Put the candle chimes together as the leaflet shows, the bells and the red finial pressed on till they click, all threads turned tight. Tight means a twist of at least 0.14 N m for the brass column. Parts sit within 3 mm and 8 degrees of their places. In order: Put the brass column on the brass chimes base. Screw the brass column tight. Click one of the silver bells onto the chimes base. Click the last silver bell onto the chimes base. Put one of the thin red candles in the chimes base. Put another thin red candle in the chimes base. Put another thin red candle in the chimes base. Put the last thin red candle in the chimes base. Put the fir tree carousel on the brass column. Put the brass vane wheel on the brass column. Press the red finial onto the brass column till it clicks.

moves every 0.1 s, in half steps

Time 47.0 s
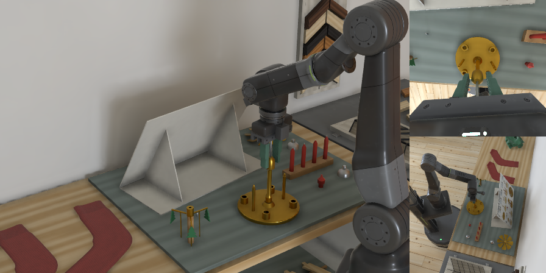C526 R540707636500600500564500576036e583595574

R501498498500390500500
R500500500502390501500
R500500500502388501500
R501500498500388500500
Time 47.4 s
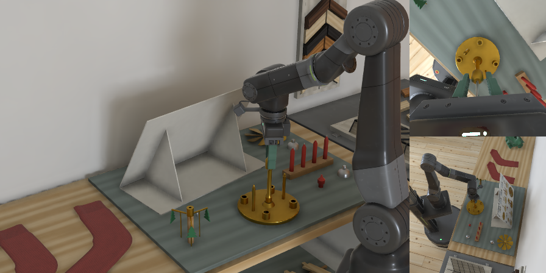C526 R540707636499600500488500599036e584595573

R501500498500390500500
R501500498500390500500
R501498498503390499500
R500498500502390501500
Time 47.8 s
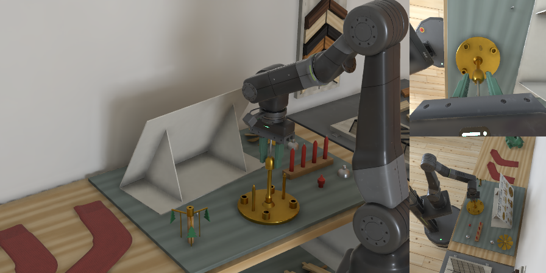C526 R540707636500600500419500559036e584595573

R498498499500390500500
R500500500500388500500
R501500498500388500500
R501500498500392500500
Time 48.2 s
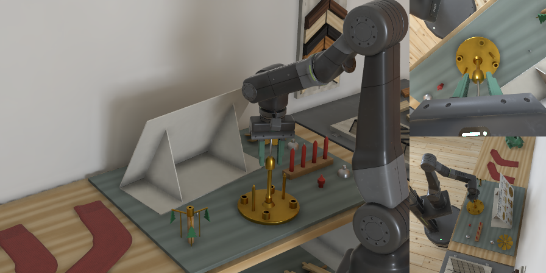C526 R540707636500600500402500481036e583595574

R501500498500426500500
R501498498502470501500
hold
R500500500500500500500
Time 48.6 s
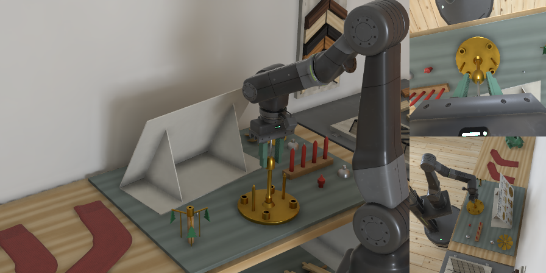C526 R540707636500600500413500450036e584595573

R500500500
hold
R501498498500500500464
hold
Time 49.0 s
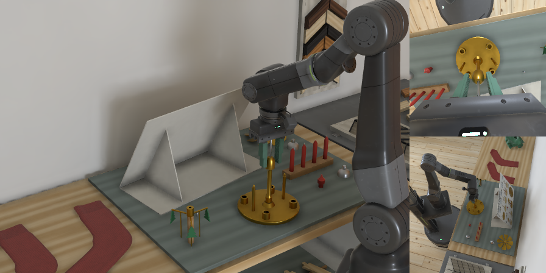C526 R540707636500600500413500450036e583595574

hold
hold
R503500499500504500500
R501500498500538500500
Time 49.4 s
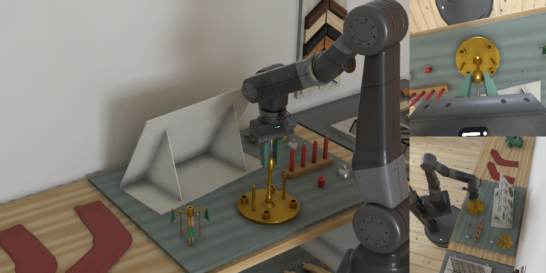C526 R540707636500600500413500451025e583595574

R501500498500580500500
R503500499500604500500
R503500499500610500500
R503500499500612500500
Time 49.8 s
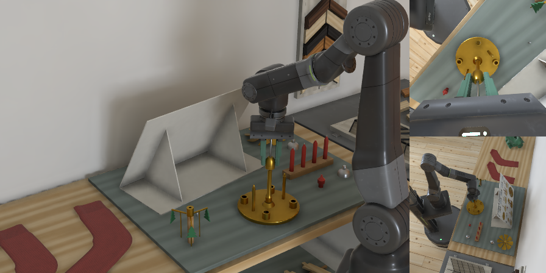C526 R540707636500600500401500517025e584595573

R503500499500612500500
R503500499500610500500
R503500499500610500500
R503500499500612500500
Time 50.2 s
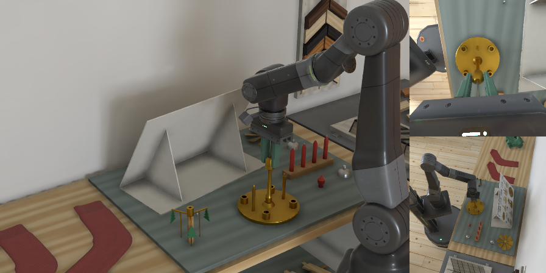C526 R540707636500600500445500584025e584595573

R503500499500612500500
R503500499500610500500
R503500499500610500500
R503500499500612500500
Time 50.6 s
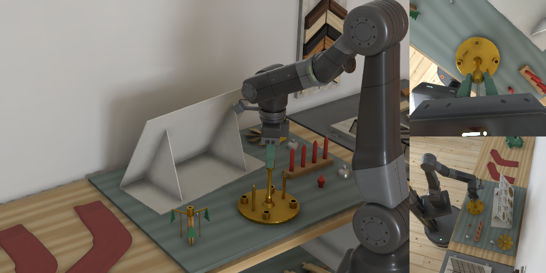C526 R540707636500600500524500597025e583595573

R503500499499612502500
R503500499499610502500
R503500499500610500500
R503500499500612500500
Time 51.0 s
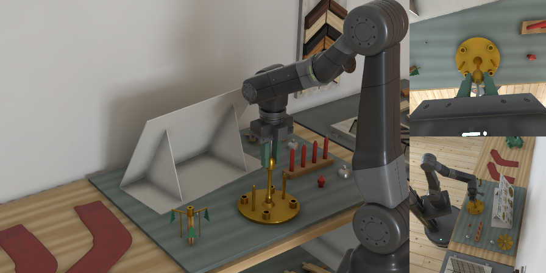C526 R540707636500600500587500549025e583595573

R503500499500612500500
R503500499500610500500
R501500498499610502500
R501500498499612502500
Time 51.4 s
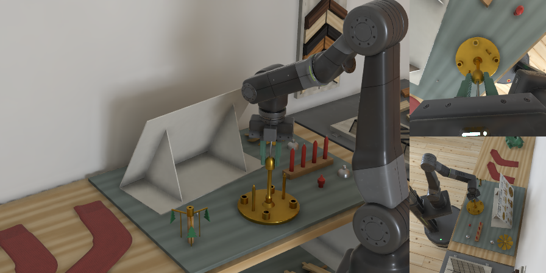C526 R540707636500600500595500470025e583595573

R501500498499612502500
R501500498500610500500
R501500498500610500500
R501500498500612500500
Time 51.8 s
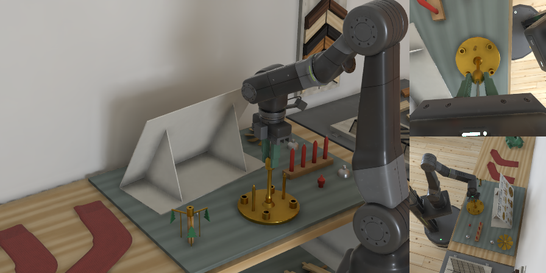C526 R540707636500600500543500410025e583595574

R501500498500612500500
R501502498500610500500
R501502498500608500500
R501500498500574500500
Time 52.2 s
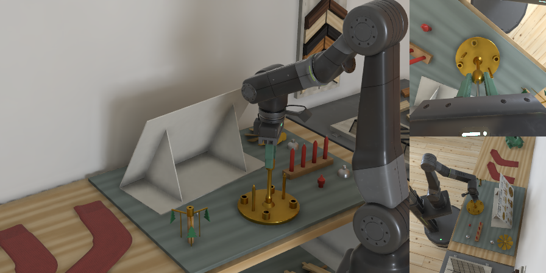C526 R540707636500600500464500407025e583595574

R501500498500530500500
R501500498500506500500
hold
R503500499500500500511
hold
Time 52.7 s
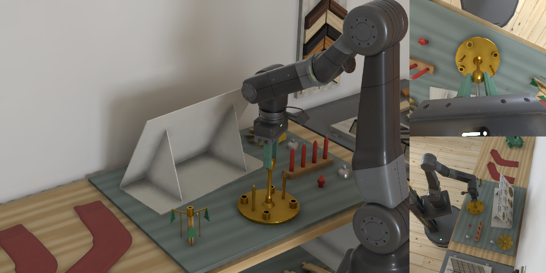C526 R540707636500600500451500413025e583595574

hold
hold
R500500500
hold
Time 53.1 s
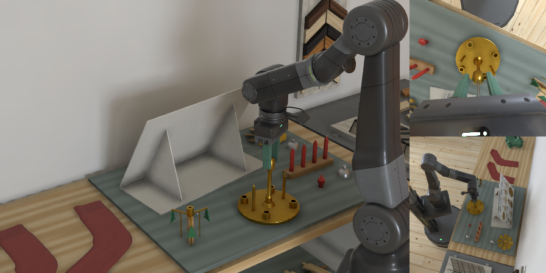C526 R540707636500600500451500413036e583595574

R500500500500498500500
R501500498500464500500
R501500498502420501500
R501498498502394501500
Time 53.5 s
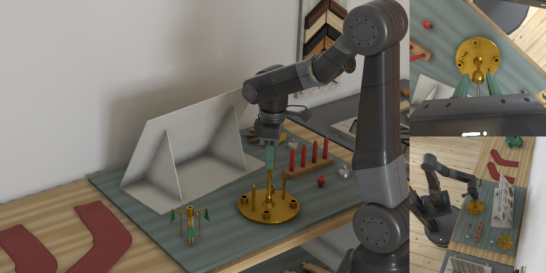C526 R540707636500600500487500401036e583595574

R501498498500390500500
R500500500500390500500
R500500500500390500500
R501500498500390500500
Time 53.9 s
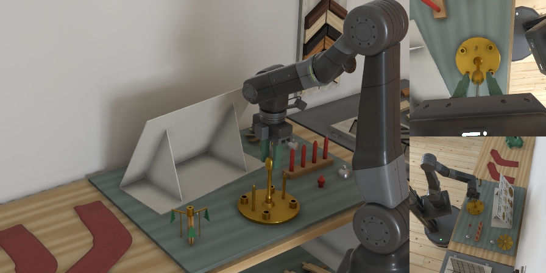C526 R540707636500600500564500423036e583595574

R501498498500388500500
R500498500500388500500
R500500500500390500500
R499500497501390498500
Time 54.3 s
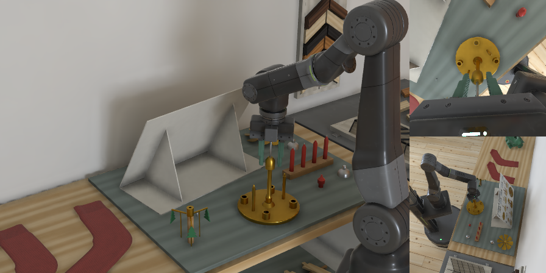C526 R540707636500600500600500494036e583595574

R499500497501390498500
R501498498500390500500
R502500501500390500500
R500500500500388500500
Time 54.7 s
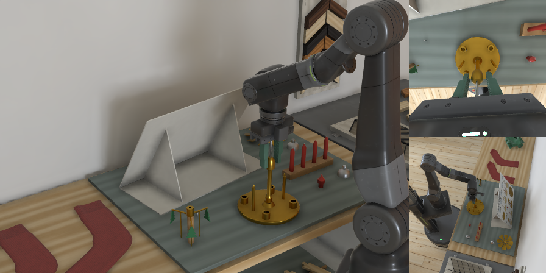C526 R540707636500600500573500569036e583595574

R499500497500388500500
R501498498500390500500
R501498498500390500500
R500500500500390500500
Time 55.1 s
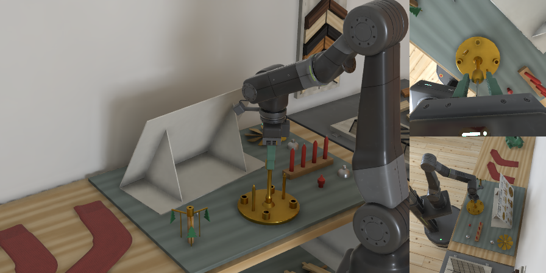C526 R540707636500600500500500600036e583595574

R500500500502390501500
R500500500502390501500
R501498498500388500500
R501498498500388500500
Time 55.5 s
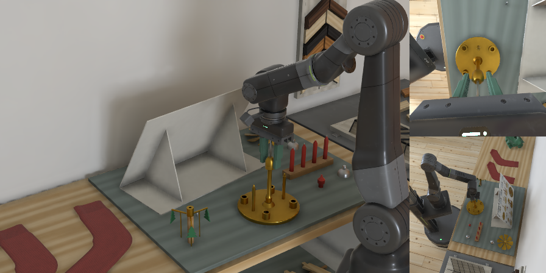C526 R540707636500600500426500568036e583595574

R501500498500390500500
R501500498502390501500
R500500500502390501500
R500498500500390500500
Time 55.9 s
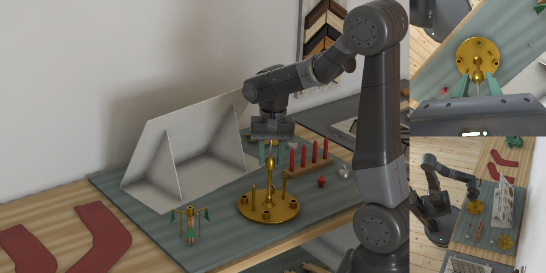C526 R540707636500600500400500493036e583595574

R501498498501392498500
R501500498500426500500
R501500498500468500500
hold
